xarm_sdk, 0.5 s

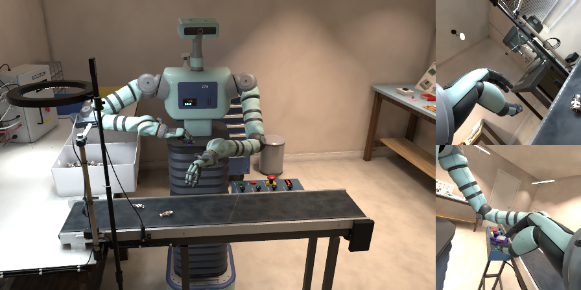R 268 -46 1136, -25 60 -76, 47 76 45, 5, tips 14 26 104, 13 50 105, 5 38 53. L 590 -38 1106, 55 -34 -76, -67 36 -65, 37, tips 13 -14 105, 20 -64 105, 5 -64 105. Base. Camera 1750 -32 1754, -92 7 -39, 7 100 1
right.set_servo_cartesian([268.2, -45.6, 1135.8, 149.4, -28.3, 163.9])
right.set_gripper_position(56)
right.move_thumb(13.6, 26.4, 104.2)
right.move_index(13.4, 50.5, 105.3)
right.move_middle(5.4, 38.1, 52.6)
left.set_servo_cartesian([590.2, -37.7, 1105.9, -139.6, -1.9, -119.5])
left.set_gripper_position(393)
left.move_thumb(13.0, -14.3, 104.6)
left.move_index(19.8, -64.0, 105.0)
left.move_middle(5.4, -64.2, 105.2)
base.move(0.0, 0.0, 0.0)

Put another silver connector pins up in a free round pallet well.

right.set_servo_cartesian([261.2, -45.5, 1138.3, 149.3, -28.1, 165.4])
right.set_gripper_position(0)
right.move_thumb(14.6, 41.3, 99.4)
right.move_index(15.9, 36.3, 100.2)
right.move_middle(5.4, 38.1, 52.5)
left.set_servo_cartesian([544.2, -153.9, 1045.0, -153.8, -30.6, -124.8])
left.set_gripper_position(398)
left.move_thumb(13.1, -14.1, 104.6)
left.move_index(19.8, -63.9, 105.0)
left.move_middle(5.5, -63.8, 105.0)
base.move(0.0, 0.1, 0.0)
